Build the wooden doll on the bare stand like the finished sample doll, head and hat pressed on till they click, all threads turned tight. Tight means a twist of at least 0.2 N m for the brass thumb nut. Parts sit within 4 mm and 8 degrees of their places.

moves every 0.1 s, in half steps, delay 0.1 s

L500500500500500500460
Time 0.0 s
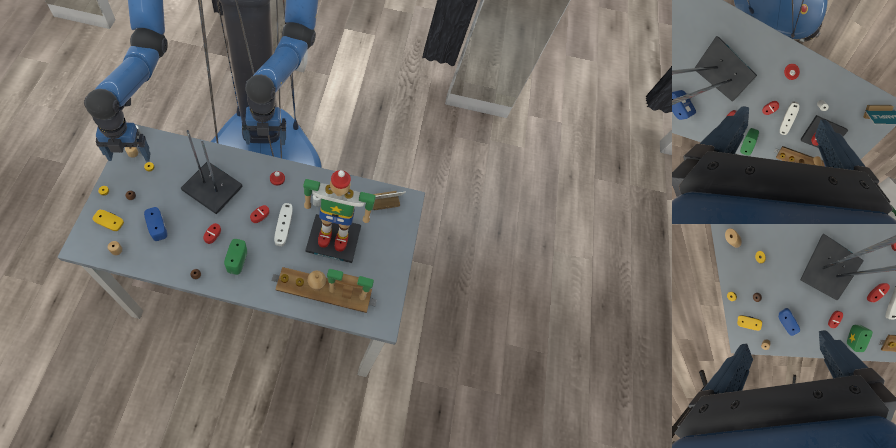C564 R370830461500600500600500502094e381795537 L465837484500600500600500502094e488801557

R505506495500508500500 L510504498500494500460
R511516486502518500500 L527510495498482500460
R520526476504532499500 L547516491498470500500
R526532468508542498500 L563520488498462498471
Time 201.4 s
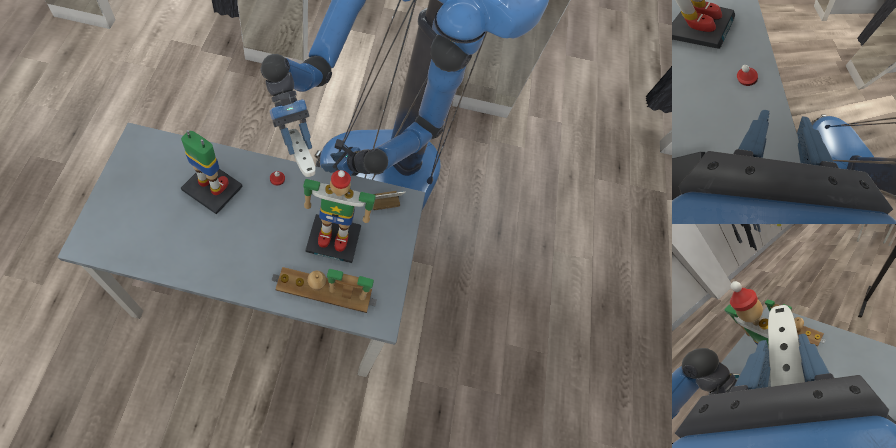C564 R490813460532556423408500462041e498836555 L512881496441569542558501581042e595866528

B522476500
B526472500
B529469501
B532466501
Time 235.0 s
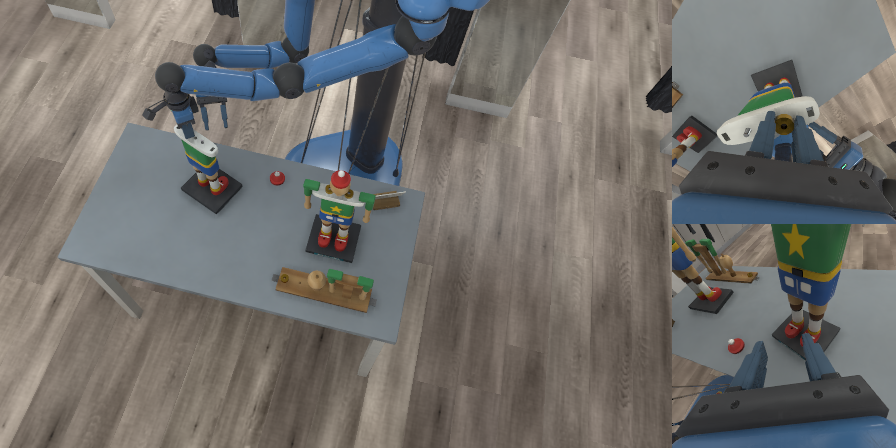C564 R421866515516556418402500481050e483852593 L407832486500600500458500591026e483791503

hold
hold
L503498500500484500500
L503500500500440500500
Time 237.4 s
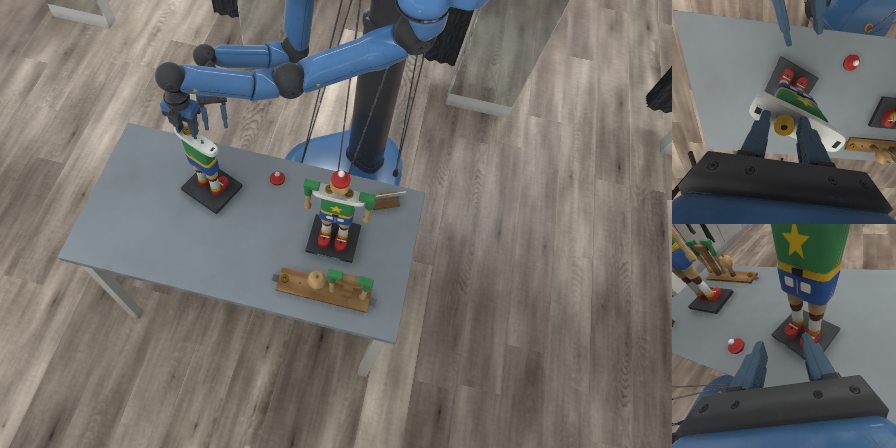C564 R421866515516556418402500481050e483852593 L407832487500600500598500479038e483791504

L500500500500390500500
L500500500500392500500
L502500501500390500500
L502500501500390500500
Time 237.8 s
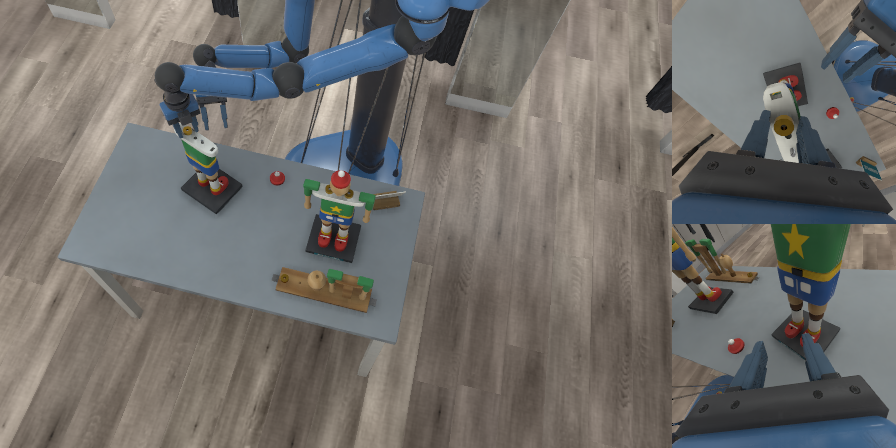C564 R421866515516556418402500481050e483852593 L407832487500600500575500566038e483791503

L500500500500390500500
L500498500500390500500
L501498498500408500500
L501500498500450500500
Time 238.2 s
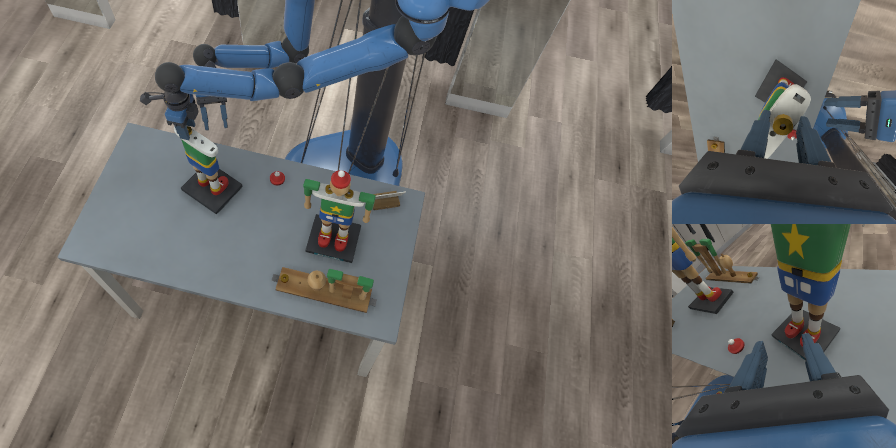C564 R421866515516556418402500481050e483852593 L407832487500600500507500600038e483791503

hold
hold
L502500501500502500462
hold
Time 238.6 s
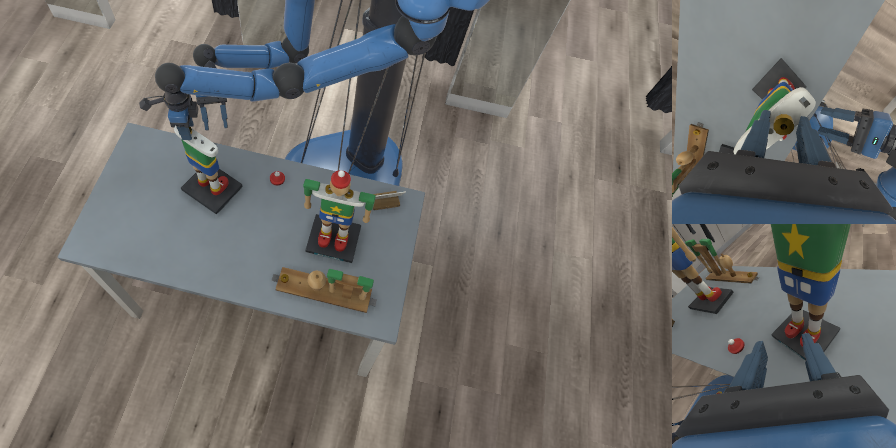C564 R421866515516556418402500481050e483852593 L407832487500600500500500600038e483791503

hold
hold
hold
L499498502
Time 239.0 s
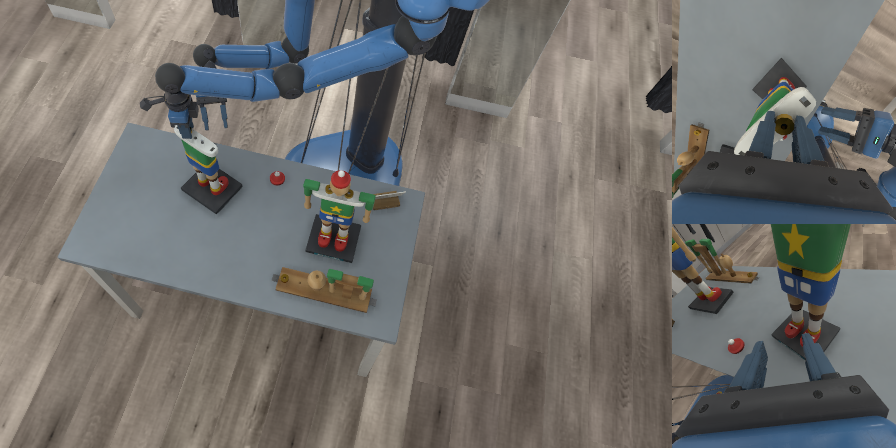C564 R421866515516556418402500481050e483852593 L408832486500600500501500600026e483792503

L499498502500516500500
L499498502500560500500
L499498502500596500500
L499498502500608500500
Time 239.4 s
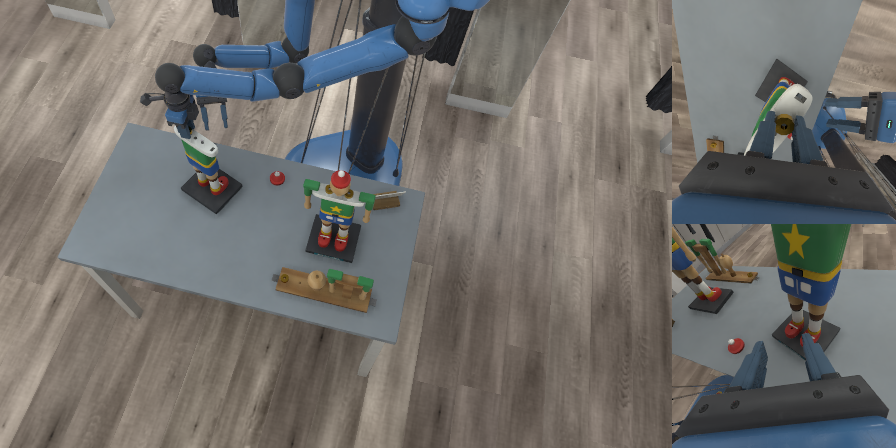C564 R421866515516556418402500481050e483852593 L408832486500600500540500592026e483791503

L499498502502610501500
L500498503502610501500
L500498503500610500500
L500498503500610500500
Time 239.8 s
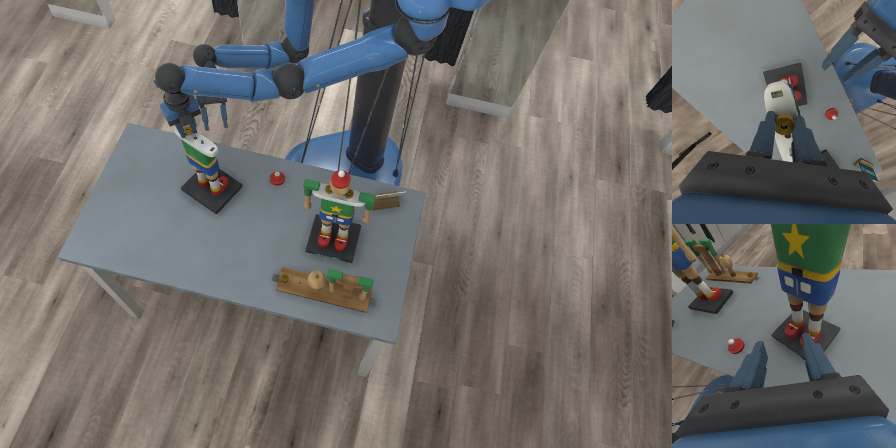C564 R421866515516556418402500481050e483852593 L407832486500600500595500532026e483791503

L500498503502610501500
L500498503502610501500
L500498503500610500500
L500498503500610500500
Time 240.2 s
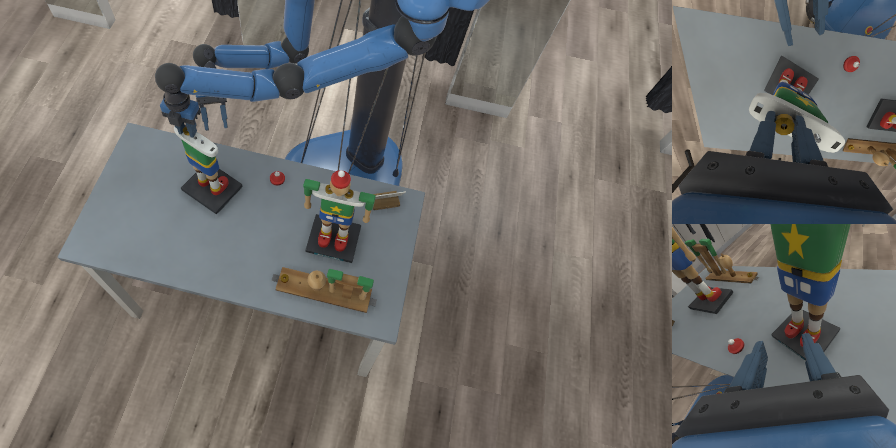C564 R421866515516556418402500481050e483852593 L407832486500600500588500452026e483791503

L500498503502610501500
L500498503502610501500
L500498503500610500500
L500498503500610500500
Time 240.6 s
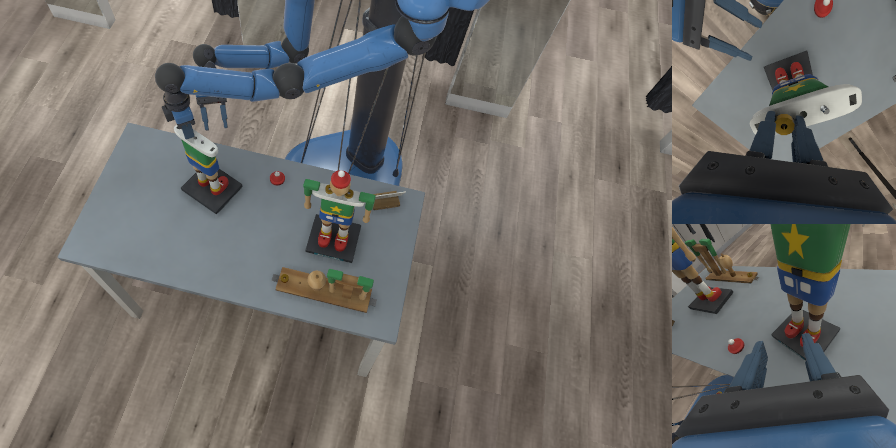C564 R421866515516556418402500481050e483852593 L407832486500600500523500403026e483791503

L500498503502612501500
L500498503500610500500
L502498501500610500500
L502498501500610500500
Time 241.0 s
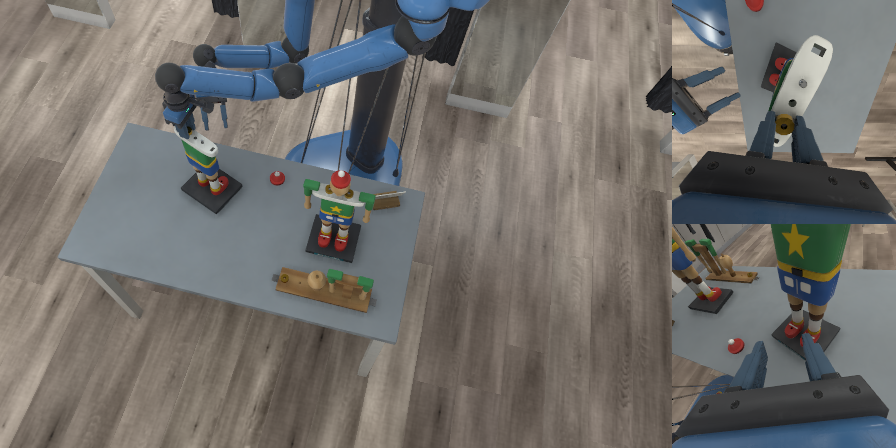C564 R421866515516556418402500481050e483852593 L407832486500600500443500418026e483792503

L502498501500610500500
L502498501500610500500
L502498501500610500500
L502498501500610500500
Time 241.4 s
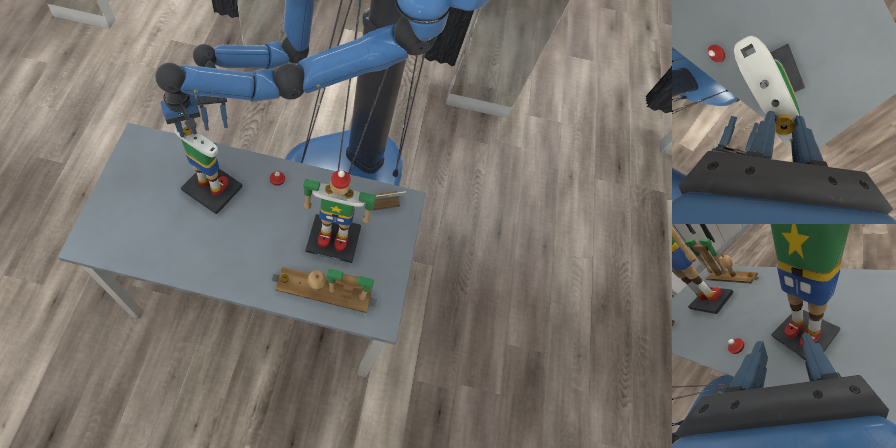C564 R421866515516556418402500481050e483852593 L407832487500600500401500487026e483792503

L502498501500610500500
L500498500500610500500
L499498502500610500500
L499498502500612500500
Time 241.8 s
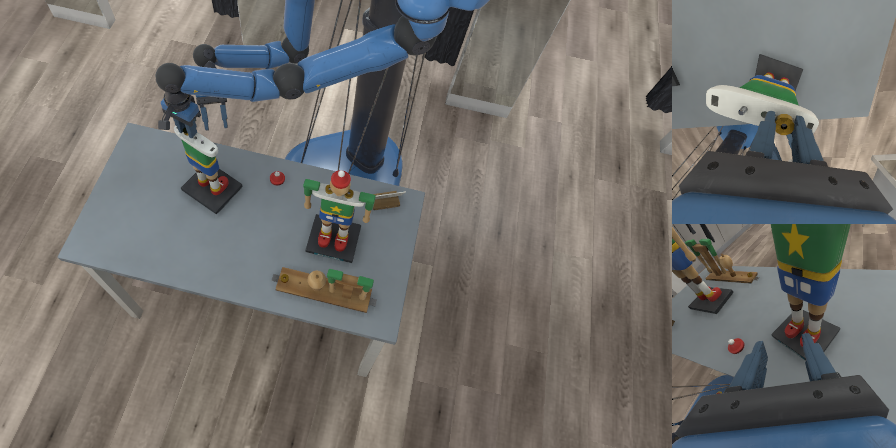C564 R421866515516556418402500481050e483852593 L407832486500600500424500565026e483792503

L499498502500594500500
L499498502500550500500
hold
hold
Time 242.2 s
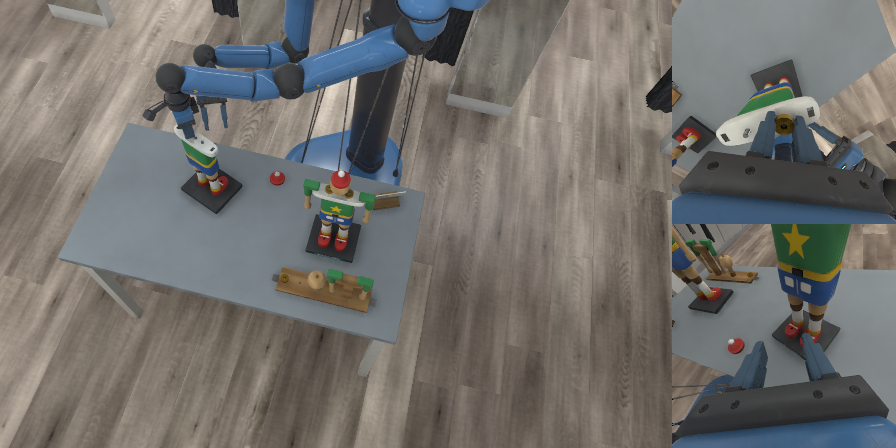C564 R421866515516556418402500481050e483852593 L408832486500600500458500591026e483792503

L499498502500500500513
hold
hold
hold
L502500501500496500500
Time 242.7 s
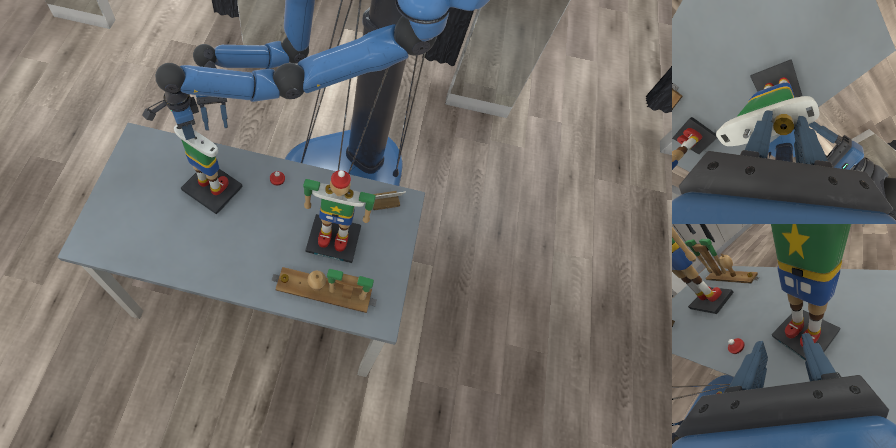C564 R421866515516556418402500481050e483852593 L407832487500600500459500591039e483791503

L503500500500462500500
L501500498500418500500
L501500498500394500500
L500500500500390500500
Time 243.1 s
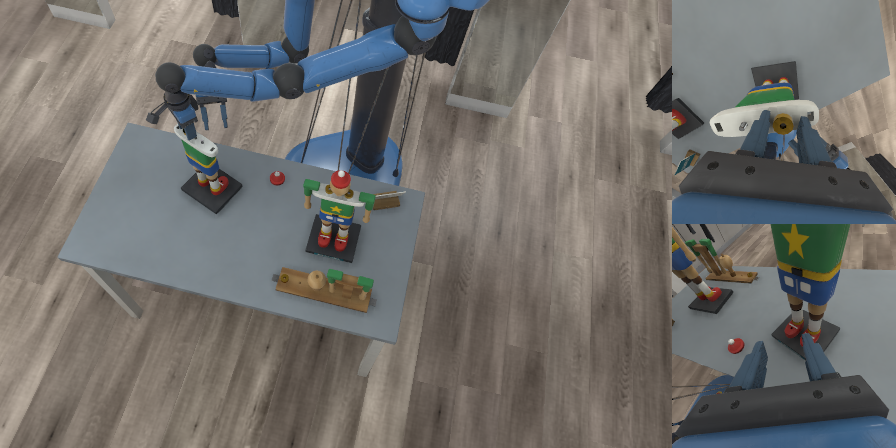C564 R421866515516556418402500481050e483852593 L407832487500600500426500567039e483792503

L500500500500390500500
L500498500500390500500
L502498501500390500500
L502500501500390500500
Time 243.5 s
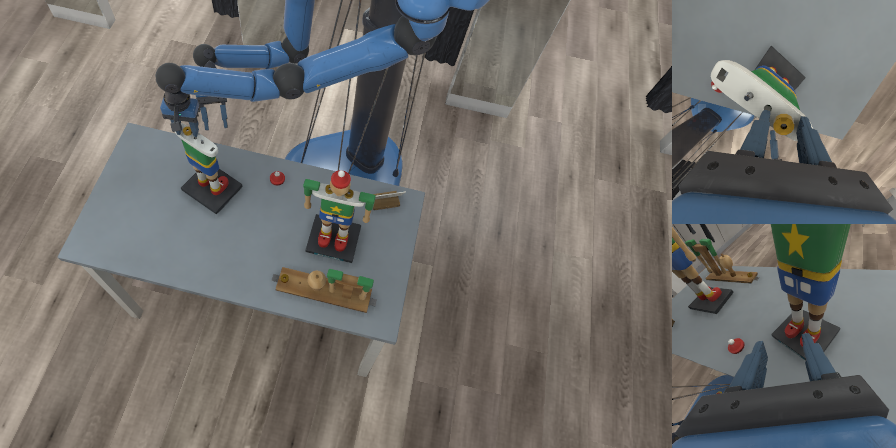C564 R421866515516556418402500481050e483852593 L407832487500600500401500490039e484792503

L500500500501390498500
L500500500501390498500
L500498500500390500500
L502500501500390500500
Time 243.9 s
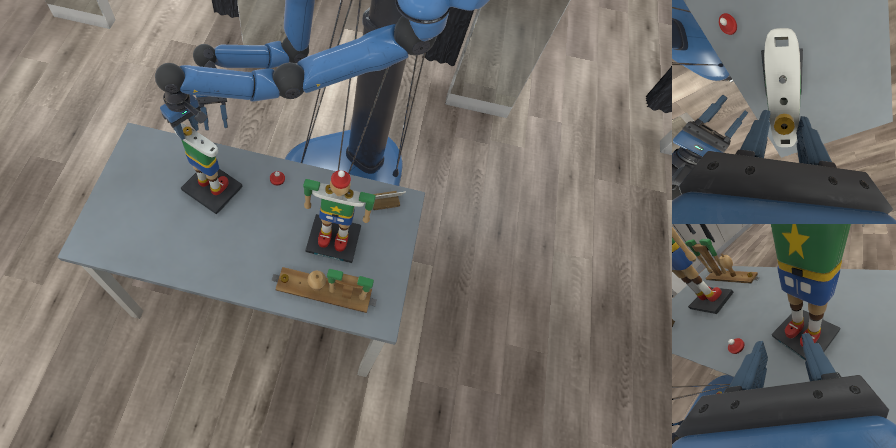C564 R421866515516556418402500481050e483852593 L407832487500600500433500426039e483791503

L500500500500390500500
L500500500500390500500
L500498500500390500500
L502498501500390500500
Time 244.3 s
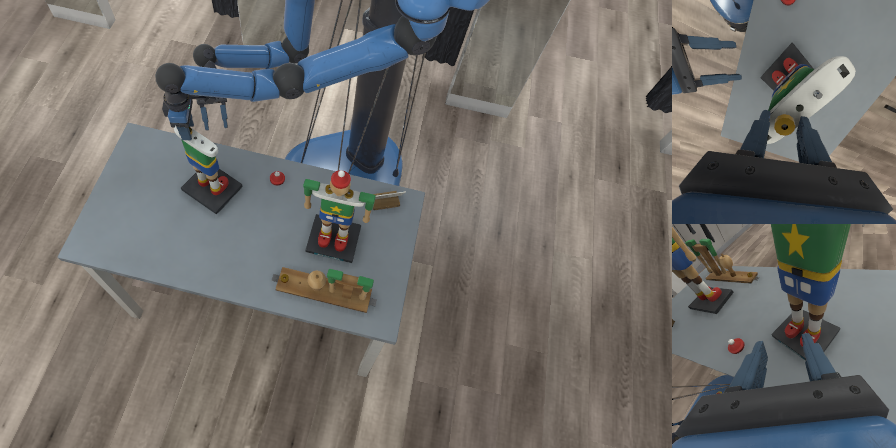C564 R421866515516556418402500481050e483852593 L407832487500600500520500402039e483792503

L500498500500390500500
L500500500500390500500
L500500500500390500500
L502500501500390500500
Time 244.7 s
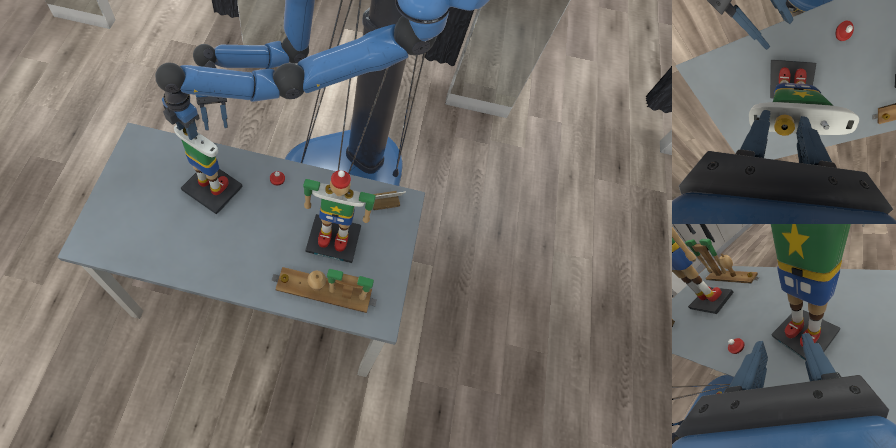C564 R421866515516556418402500481050e483852593 L407832487500600500586500449039e483792503

L500498500500390500500
L500498500500390500500
L500500500500390500500
L500500500500390500500
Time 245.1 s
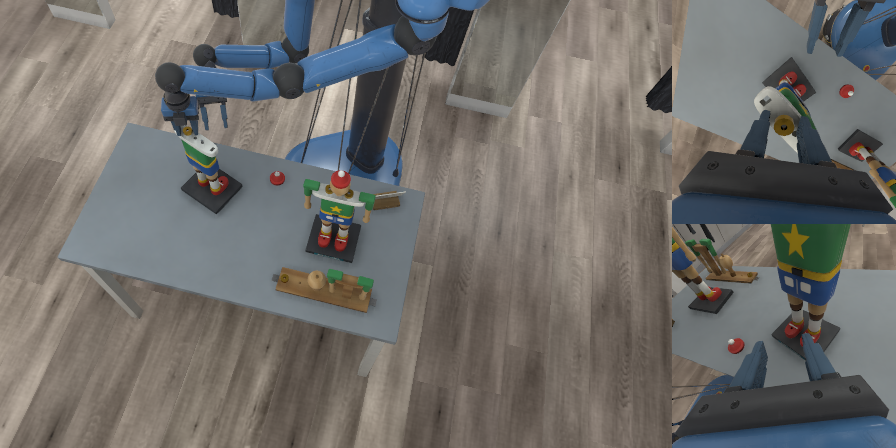C564 R421866515516556418402500481050e483852593 L407832487500600500598500520039e483791503

L500500500500390500500
L502498501500390500500
L502500501500390500500
L500500500500394500500
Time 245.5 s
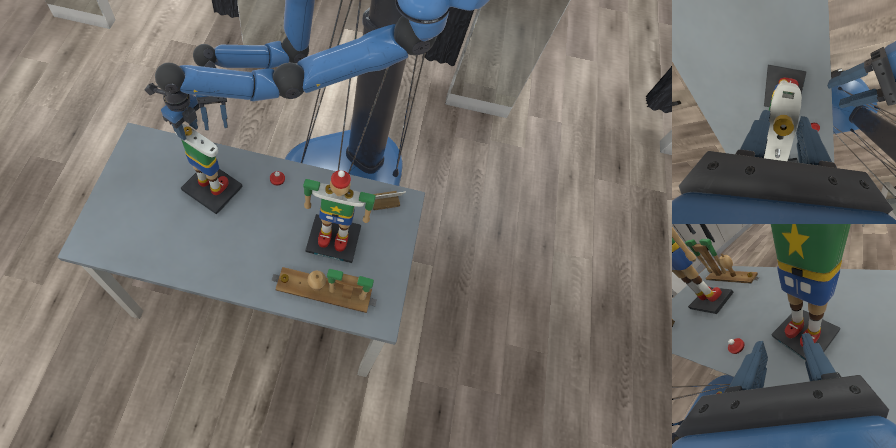C564 R421866515516556418402500481050e483852593 L407832487500600500542500591039e483792503

L500500500500428500500
L500498500500470500500
hold
L500500500500500500461
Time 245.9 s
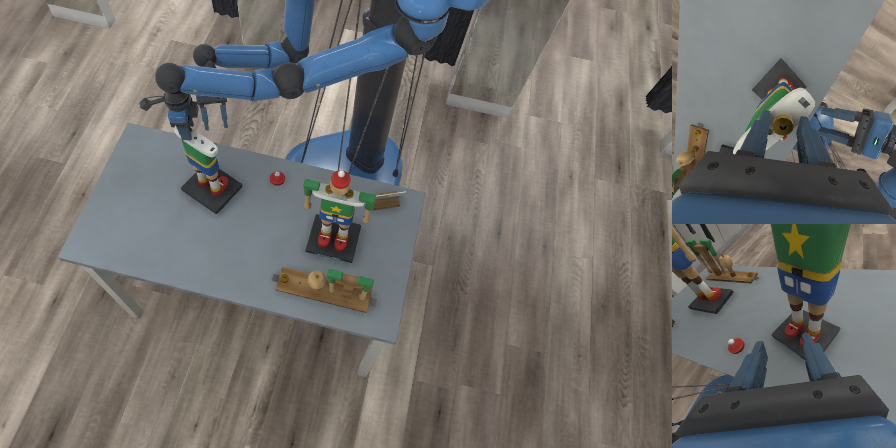C564 R421866515516556418402500481050e483852593 L407832487500600500499500600039e483791503

hold
hold
hold
hold
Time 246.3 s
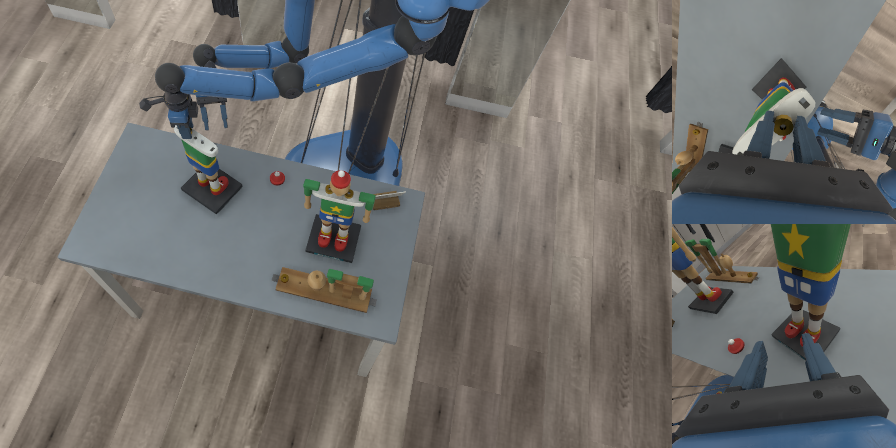C564 R421866515516556418402500481050e483852593 L407832486500600500499500600027e483791503

hold
L502498501500504500500
L502498501500538500500
L502498501500582500500
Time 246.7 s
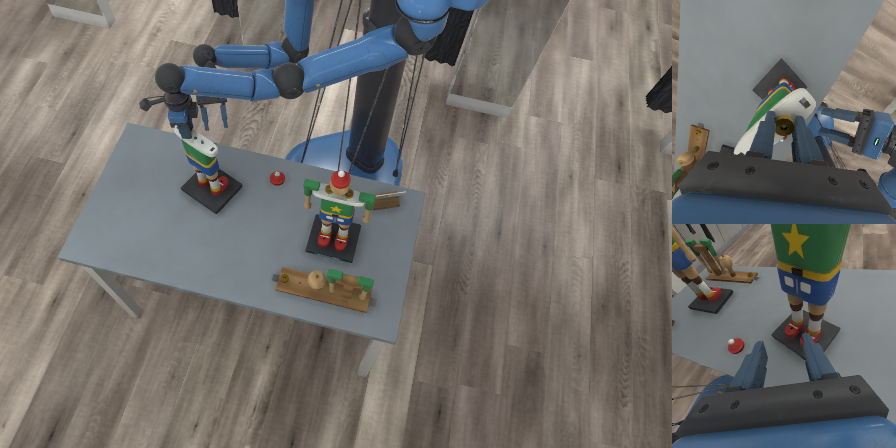C564 R421866515516556418402500481050e483852593 L407832486500600500511500599026e483791503

L502498501500604500500
L502498501500610500500
L502498501500610500500
L502498501500610500500
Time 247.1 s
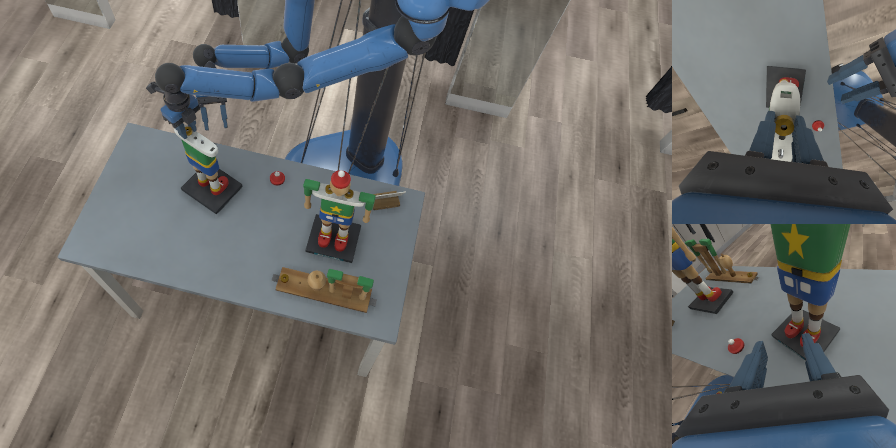C564 R421866515516556418402500481050e483852593 L407832486500600500573500568026e483791503

L502498501502610501500
L502498501502610501500
L502498501500610500500
L500498500500610500500
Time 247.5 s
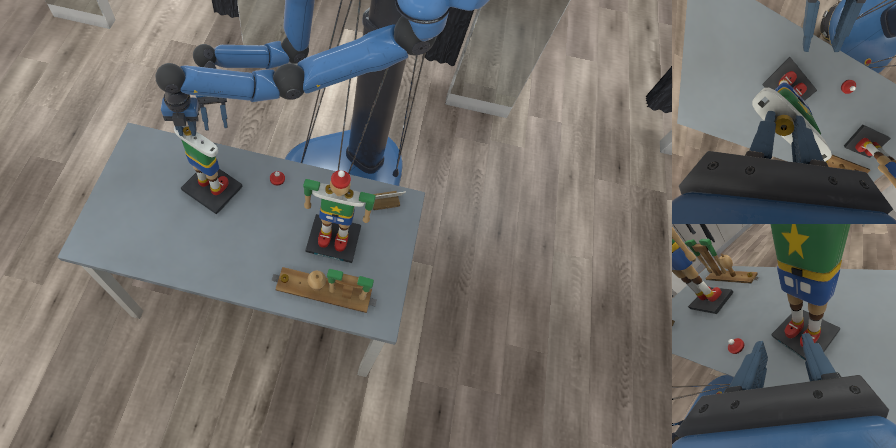C564 R421866515516556418402500481050e483852593 L407832487500600500598500481026e484792503

L500498500500610500500
L500498500500610500500
L499498502500610500500
L499498502500610500500
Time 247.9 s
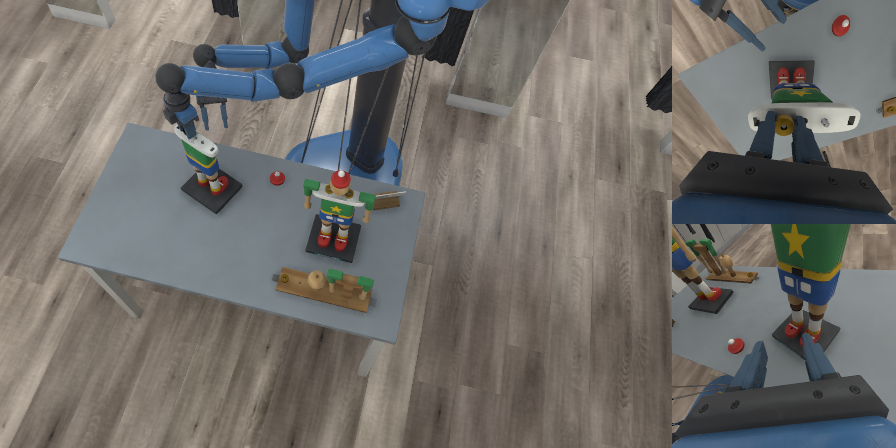C564 R421866515516556418402500481050e483852593 L408832486500600500552500415026e483792503

L499498502500610500500
L499498502500610500500
L499498502502610501500
L499498502502610501500
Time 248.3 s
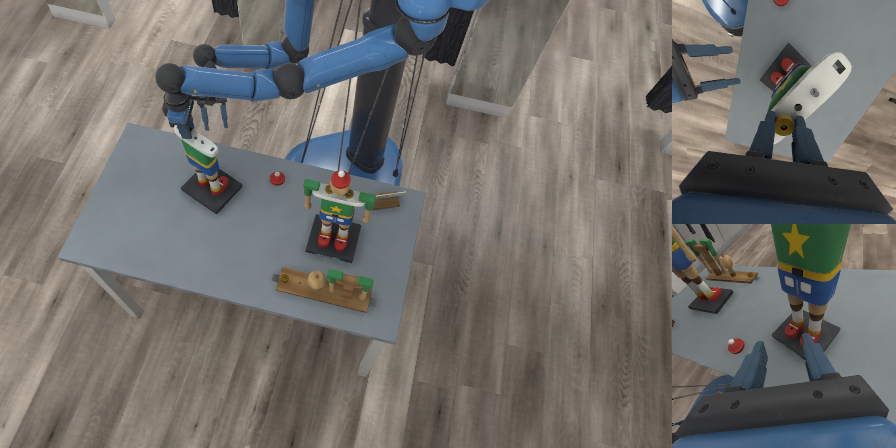C564 R421866515516556418402500481050e483852593 L408832486500600500472500404026e483792503

L499500502500610500500
L500500503500610500500
L500500503502612501500
L500500503502610501500
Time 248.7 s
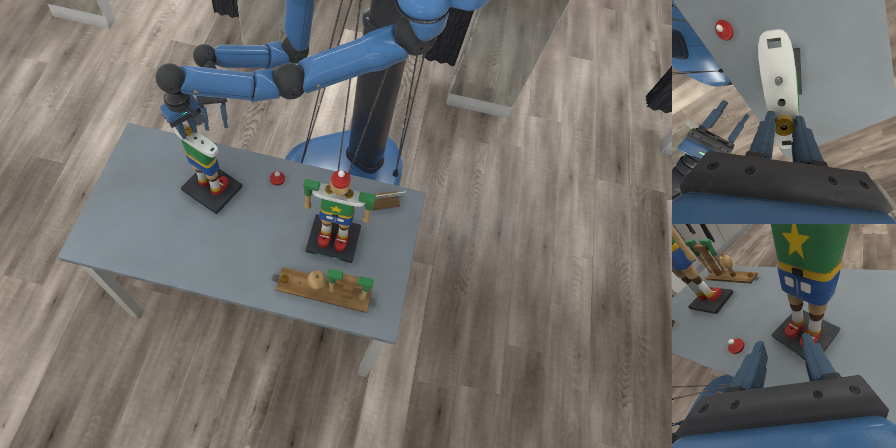C564 R421866515516556418402500481050e483852593 L407832486500600500415500448026e483792503

L500500503500610500500
L500500503500610500500
L500500503500610500500
L500500503500610500500
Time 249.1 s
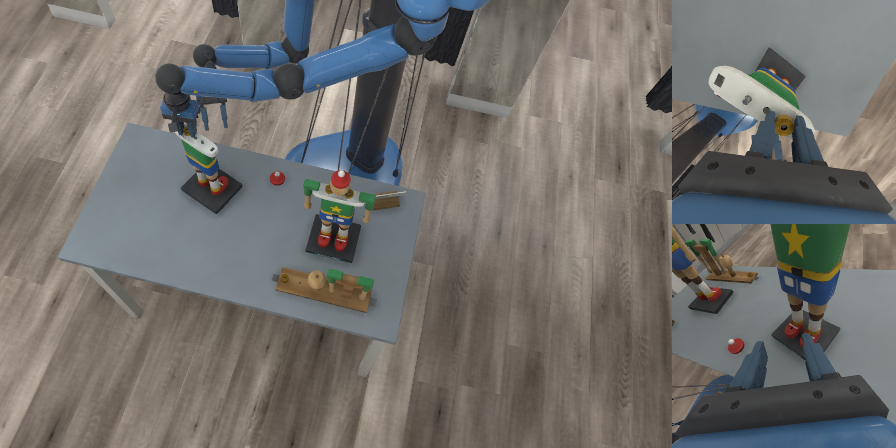C564 R421866515516556418402500481050e483852593 L407833486500600500407500538026e483792503

L500500503500610500500
L500500503500608500500
L500500503500574500500
L500500503500528500500
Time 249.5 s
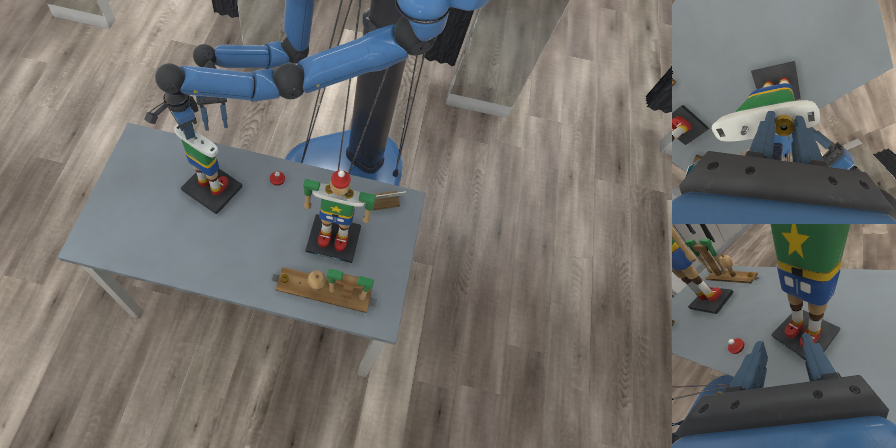C564 R421866515516556418402500481050e483852593 L407833486500600500456500590026e483791503

hold
hold
L500498503500500500512
hold
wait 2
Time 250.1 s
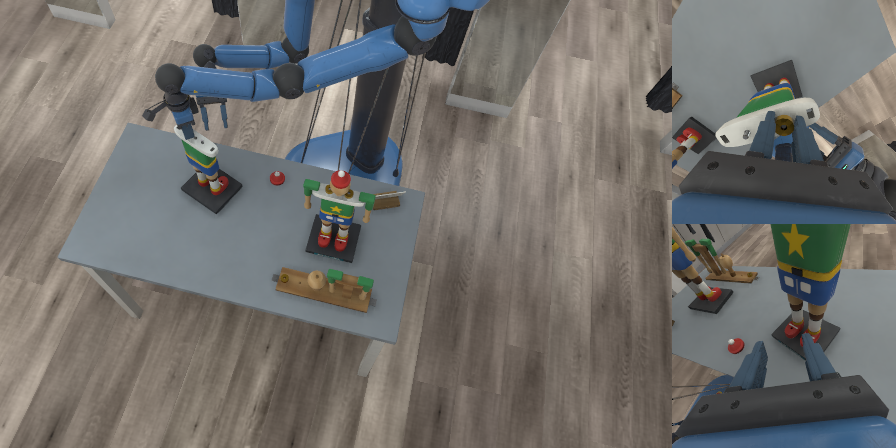C564 R421866515516556418402500481050e483852593 L407833486500600500458500591033e483791504

L502500501
hold
L501500498500482500500
L501498498500440500500
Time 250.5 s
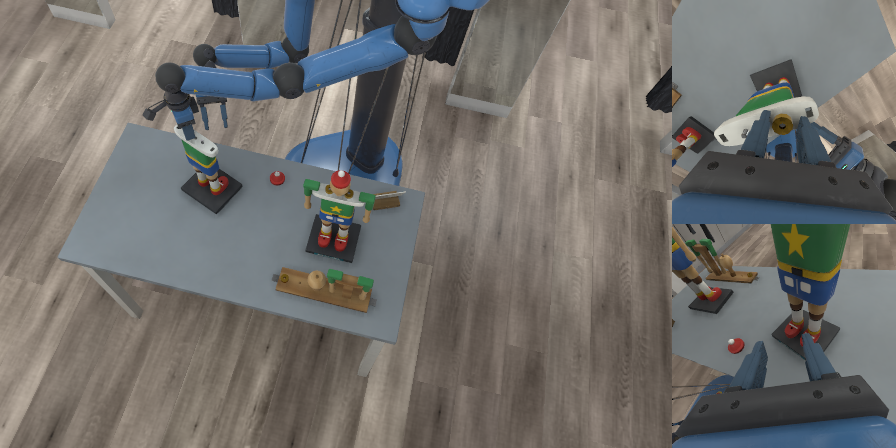C564 R421866515516556418402500481050e483852593 L407833487500600500456500590038e483792504

L500498500500404500500
L500500500500392500500
L500500500500390500500
L502500501500390500500
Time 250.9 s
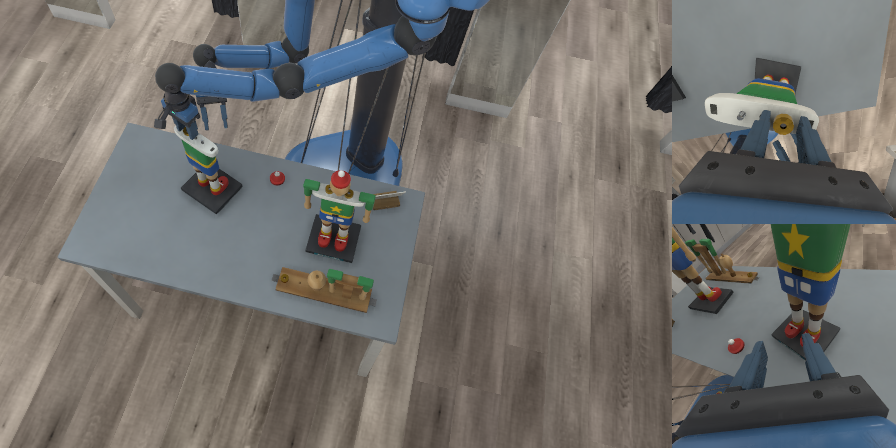C564 R421866515516556418402500481050e483852593 L407833487500600500409500540038e483792503

L502500501500390500500
L500500500500390500500
L500498500500390500500
L500498500500390500500
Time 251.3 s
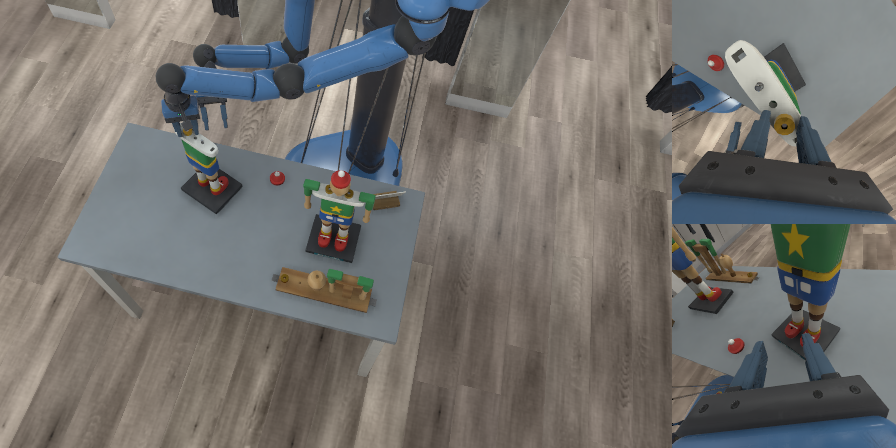C564 R421866515516556418402500481050e483852593 L407833487500600500409500459038e483792503

L500500500500390500500
L500500500500390500500
L500498500500390500500
L502498501500390500500
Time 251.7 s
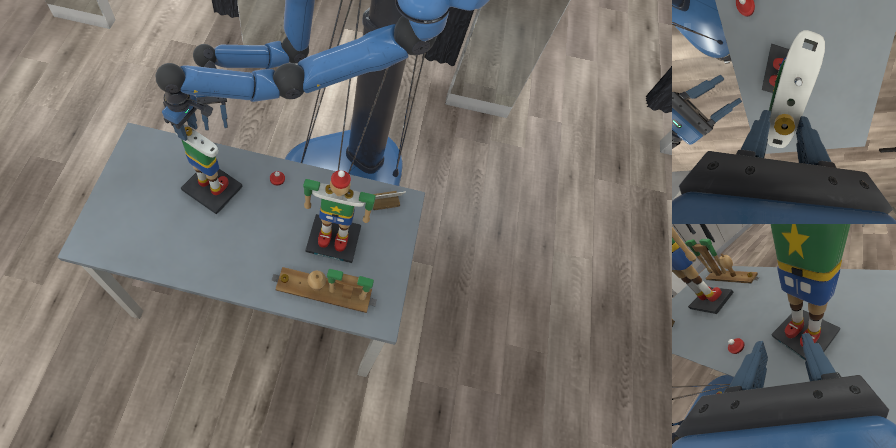C564 R421866515516556418402500481050e483852593 L407833487500600500469500405038e483792503

L502500501500390500500
L500500500500390500500
L500498500500392500500
L500498500500390500500
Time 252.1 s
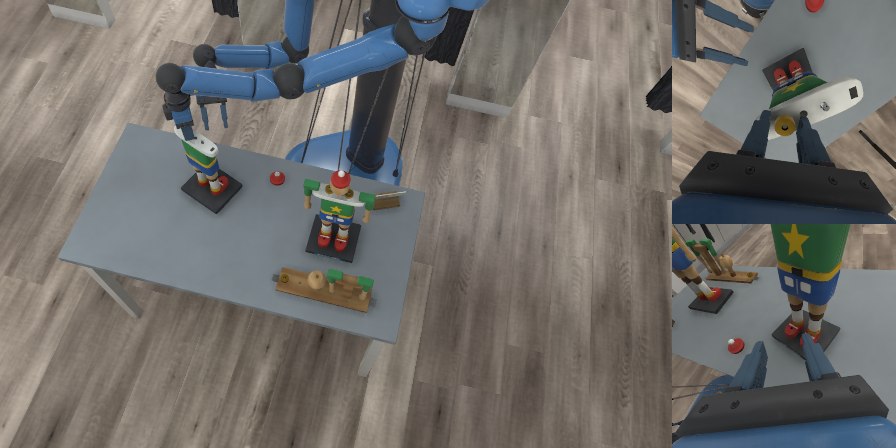C564 R421866515516556418402500481050e483852593 L407833487500600500541500409038e483792504

L500500500500390500500
L500500500500390500500
L502500501500390500500
L502500501500390500500
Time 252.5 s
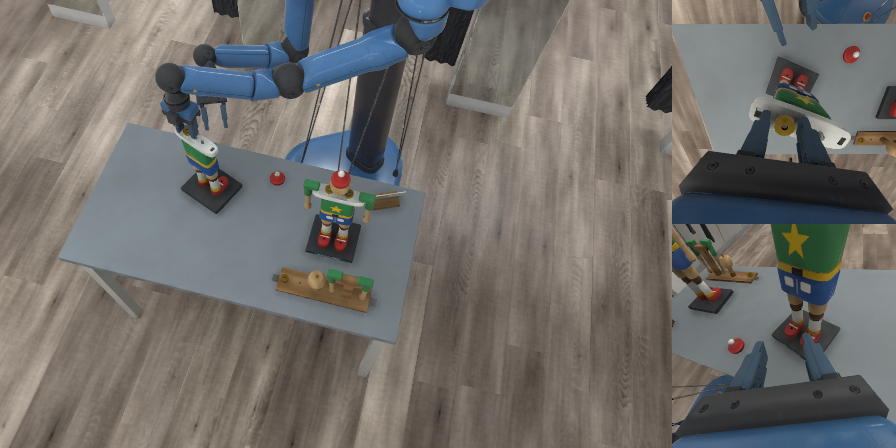C564 R421866515516556418402500481050e483852593 L407832487500600500598500479038e483791504

L500500500500390500500
L500498500500390500500
L501498498500390500500
L501500498500390500500
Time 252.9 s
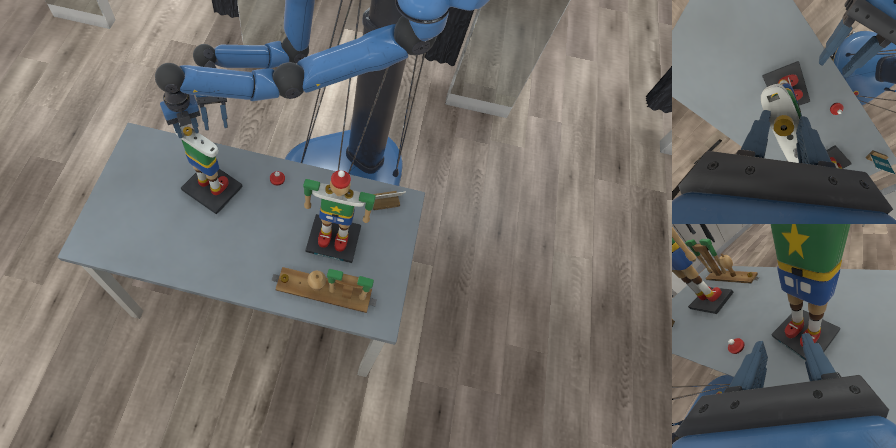C564 R421866515516556418402500481050e483852593 L407832487500600500581500558038e483791503

L500500500500390500500
L502500501500390500500
L502500501500408500500
L500500500500452500500
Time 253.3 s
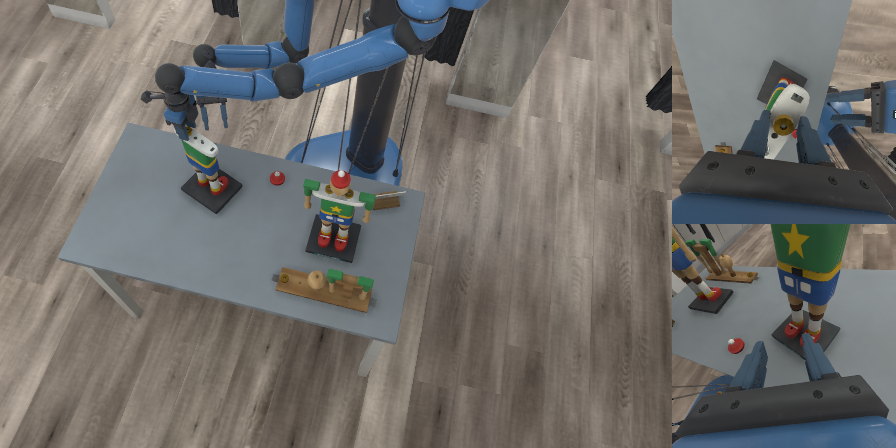C564 R421866515516556418402500481050e483852593 L408833487500600500513499599038e483792503

L500498500500486500500
hold
L500500500500500500462
hold
hold
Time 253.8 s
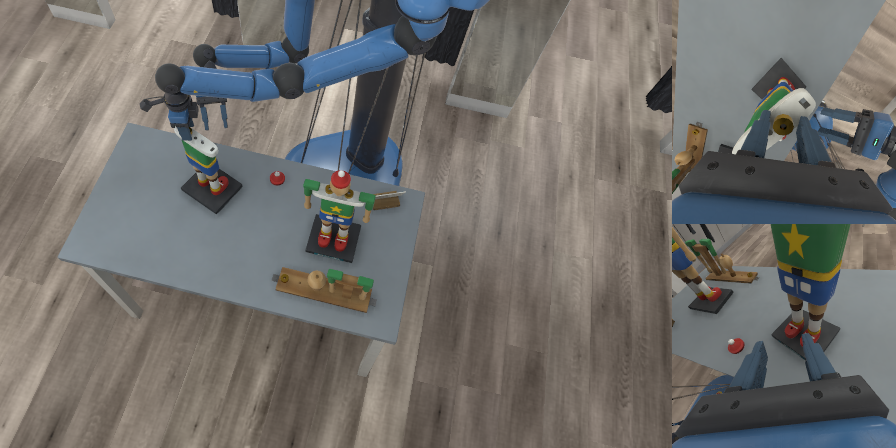C564 R421866515516556418402500481050e483852593 L407833487500600501499499600038e483791503

hold
hold
hold
L500500503500518500500
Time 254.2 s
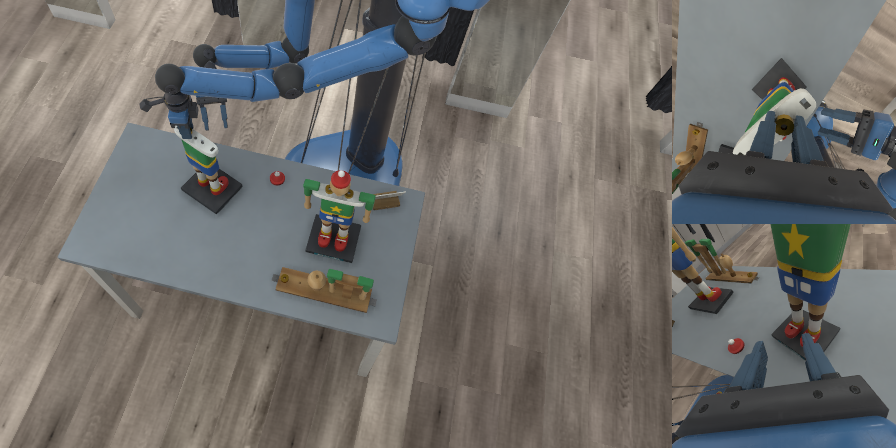C564 R421866515516556418402500481050e483852593 L407833486500600500499500600026e483791503

L500500503500560500500
L500500503500596500500
L502500501500610500500
L502500501500610500500
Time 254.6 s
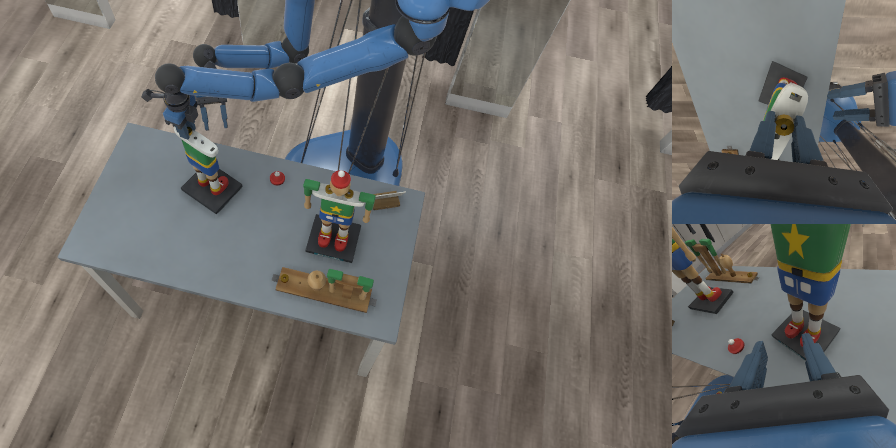C564 R421866515516556418402500481050e483852593 L407833486500600500558500582026e483791503

L502500501500610500500
L500500503502610501500
L500500503502610501500
L500500503502610501500
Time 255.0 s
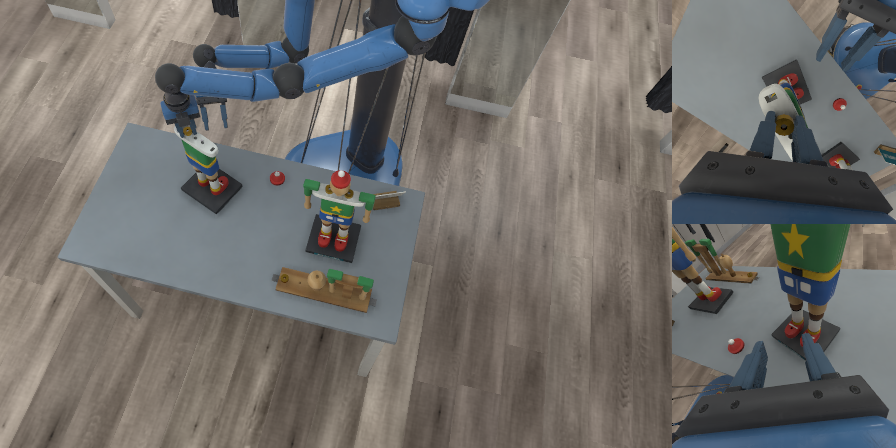C564 R421866515516556418402500481050e483852593 L407833486500600500599500512026e483791503

L500500503500610500500
L500500503500610500500
L500500503502610501500
L500500503502610501500
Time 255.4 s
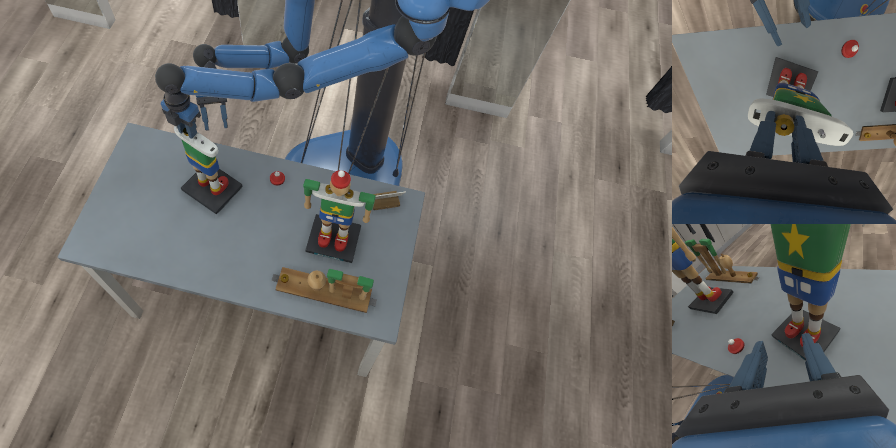C564 R421866515516556418402500481050e483852593 L407833486500600500576500435026e483792503

L499500502500610500500
L499500502500610500500
L499500502502610501500
L500500503502610501500
